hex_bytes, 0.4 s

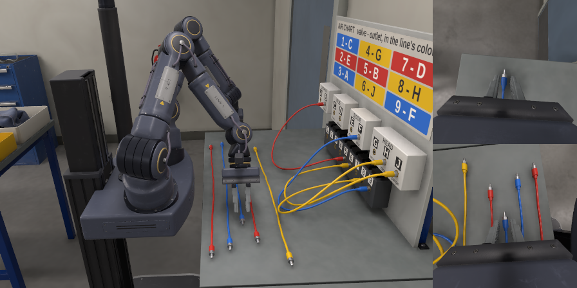R 56 598 880, 1 87 -50, -100 0 -2, 24. L 45 599 1537, -1 87 50, 100 0 2, 24. Base. Camera 639, -1 40 92, 100 3 0

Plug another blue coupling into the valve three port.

7D1809862800800800C917B5800857800800800C92800800800
